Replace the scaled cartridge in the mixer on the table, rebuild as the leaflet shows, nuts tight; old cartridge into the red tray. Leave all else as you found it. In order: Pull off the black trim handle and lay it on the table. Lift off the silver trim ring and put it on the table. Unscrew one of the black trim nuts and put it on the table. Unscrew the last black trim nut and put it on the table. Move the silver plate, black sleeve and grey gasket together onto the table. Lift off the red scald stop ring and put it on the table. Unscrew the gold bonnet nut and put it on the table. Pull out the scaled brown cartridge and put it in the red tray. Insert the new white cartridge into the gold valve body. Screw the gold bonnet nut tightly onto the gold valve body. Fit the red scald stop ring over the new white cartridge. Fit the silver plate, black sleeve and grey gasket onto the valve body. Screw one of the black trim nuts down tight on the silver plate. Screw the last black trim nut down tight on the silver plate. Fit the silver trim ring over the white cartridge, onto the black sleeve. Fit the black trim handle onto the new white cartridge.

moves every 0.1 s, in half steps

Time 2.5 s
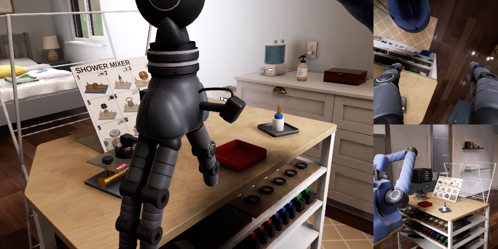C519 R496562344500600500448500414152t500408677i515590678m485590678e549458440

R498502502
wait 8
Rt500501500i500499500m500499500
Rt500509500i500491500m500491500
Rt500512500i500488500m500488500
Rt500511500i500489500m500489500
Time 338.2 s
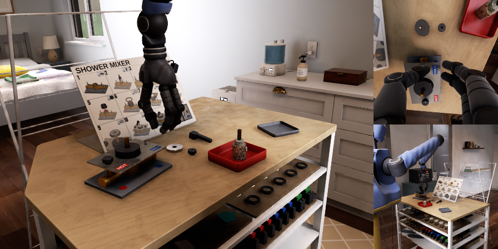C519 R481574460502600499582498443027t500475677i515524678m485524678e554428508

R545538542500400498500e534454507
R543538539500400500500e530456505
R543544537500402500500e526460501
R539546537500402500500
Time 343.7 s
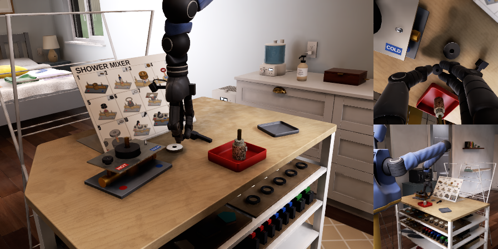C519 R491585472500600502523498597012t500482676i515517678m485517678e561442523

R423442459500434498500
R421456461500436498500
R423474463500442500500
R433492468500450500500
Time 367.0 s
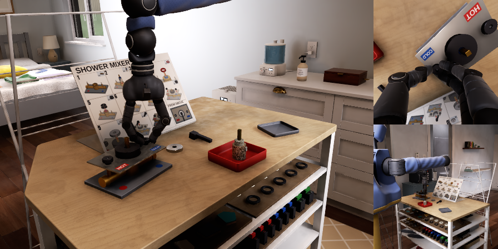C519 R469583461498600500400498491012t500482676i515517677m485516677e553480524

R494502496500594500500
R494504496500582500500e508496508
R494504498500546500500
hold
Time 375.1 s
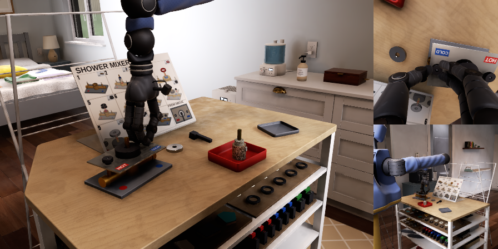C519 R469583462498600498444497417012t500482676i515517677m485516678e553476523

R496504496500598500500
R496504496500596500500
R496504496500592500500e512504512
R494502496500588500500e510484510
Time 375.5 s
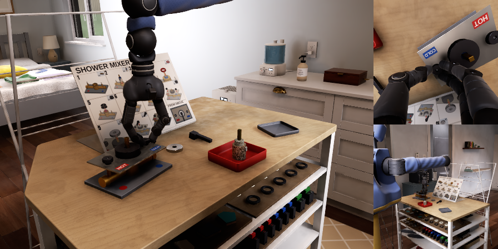C519 R469584461497600499406497466012t500482676i515517677m485516678e553481524

R494502496500588500500
R494504496500588500500e508488508
R494504498500570500500e508480508
R494502498500536500500
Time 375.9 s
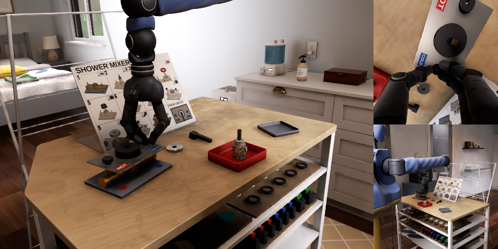C519 R469584461497600501406497533012t500482676i515517677m485516678e552481523

hold
hold
R494502500500496500500t500511496i500493498m500493498e510468508
R494502500500494500500t500504498i500498499m500497499e512458510
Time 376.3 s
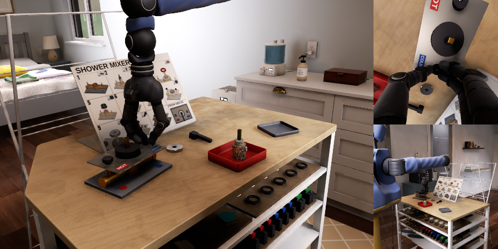C519 R469584461497600501407497537012t500482676i515516677m485516678e552479523

R494498500500486500500t500499500i500501500m500501500e508452504
R494492500500480500500t500498500i500502500m500502500
R496488500500470500500t500498500i500503500m500504500e517476517
R496488500500460498500t500497499i500505500m500505500e516478515
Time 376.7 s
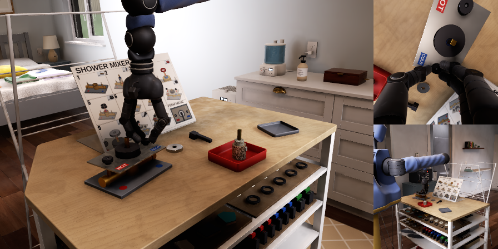C519 R469581461497600501403497523017t500479677i515518677m485518678e552475523

R496496500500436498500t500496500m500505500e514466510
R496500500500414498500i500503501
R496502500500402500500i500502501
R496504502500402500500e514458508
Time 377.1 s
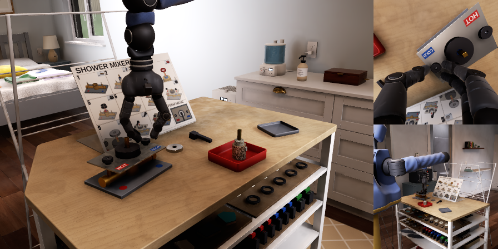C519 R469580461497600499406497467025t500476677i515523678m485523678e552471522

R496504502500402500500
R494504500500402498500
R494506500500400498500e508456500
R494504500500400498500
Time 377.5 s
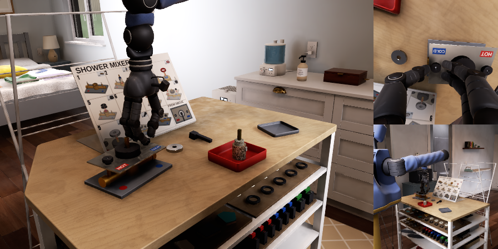C519 R469581461499600498451498413025t500476677i515523678m485523678e551465521

R494502498500400500500e510448498
R496504500500402500500
R496502500500402500500e508446494
R494504500500400500500
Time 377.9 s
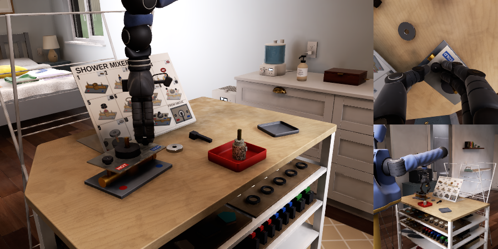C519 R468581461500600498521498402025t500476677i515523678m485523678e550458517

R494502498500396498500e504442486
R494504498500396498500
R494502498500398500500e505438482
R496504498500398500500
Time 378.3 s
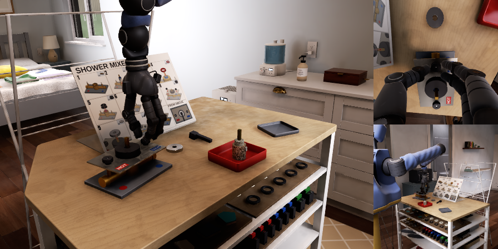C519 R468581461503600498583497444025t500476677i515523678m485523678e548450512

R496502498500396500500
R498506498500394500500e507438478
R496504498500394500500
R496504498500392500500
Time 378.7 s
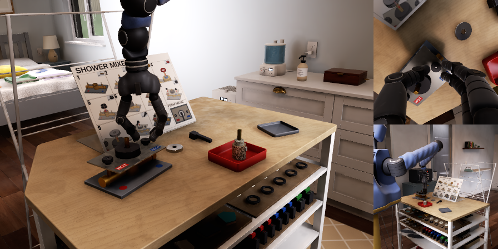C519 R468581461503600500598497518025t500476677i515523678m485523678e546441505

R496502498500392500500e509432470
R498502500500392500500
R498502498500392500500
R498504498500392500500
